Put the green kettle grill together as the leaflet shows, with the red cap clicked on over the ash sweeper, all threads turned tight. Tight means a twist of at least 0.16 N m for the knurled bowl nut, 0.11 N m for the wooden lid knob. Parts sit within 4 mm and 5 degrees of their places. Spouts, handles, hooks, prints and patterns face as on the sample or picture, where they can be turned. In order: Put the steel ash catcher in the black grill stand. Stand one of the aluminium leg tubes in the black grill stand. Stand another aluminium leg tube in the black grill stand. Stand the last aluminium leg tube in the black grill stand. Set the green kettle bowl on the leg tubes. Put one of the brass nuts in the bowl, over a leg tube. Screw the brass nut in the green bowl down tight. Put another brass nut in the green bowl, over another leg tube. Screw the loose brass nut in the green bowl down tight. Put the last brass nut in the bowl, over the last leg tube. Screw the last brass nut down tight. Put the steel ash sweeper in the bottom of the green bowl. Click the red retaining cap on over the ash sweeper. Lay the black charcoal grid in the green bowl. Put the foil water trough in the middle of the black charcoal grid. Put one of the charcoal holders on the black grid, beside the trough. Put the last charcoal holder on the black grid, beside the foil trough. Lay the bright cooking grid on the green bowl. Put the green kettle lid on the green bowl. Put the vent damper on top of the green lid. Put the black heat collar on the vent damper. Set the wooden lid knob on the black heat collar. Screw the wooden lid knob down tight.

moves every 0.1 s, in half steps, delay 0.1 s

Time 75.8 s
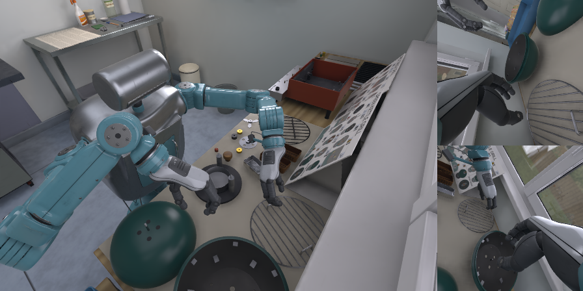C542 R483604319502599484599496485040t515520624i524574625m506574625e404594298 L537634345537587467543515589040t515480625i524425625m506425626e534620447

R499508486498496500500 L474496450500508500500
R499508486498496500500 L464494430500512500500
R500504490 L457492418500516500500
L454494414500518500500
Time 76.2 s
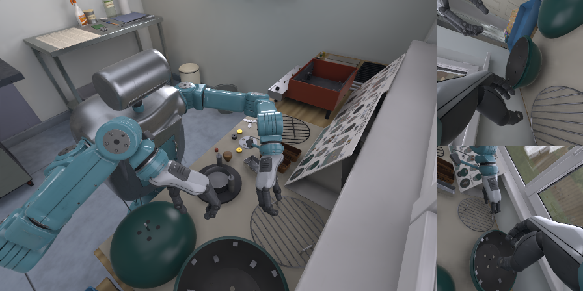C542 R483605316502598483599496488040t515520624i524574625m506574625e403596298 L531633333535587465549515586040t515480625i524425625m506425626e530618434

L457498418498518498500
L461502427498516498500
L471504443498512500500
L478506458500508500500
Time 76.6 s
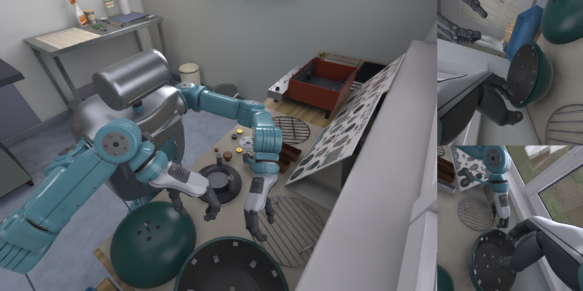C542 R483605316502598483599496488040t515520624i524574625m506574625e403596298 L522633317530587461560515579040t515480625i524425625m506425626e522617419

L488504476
L493502489500502498500
hold
hold
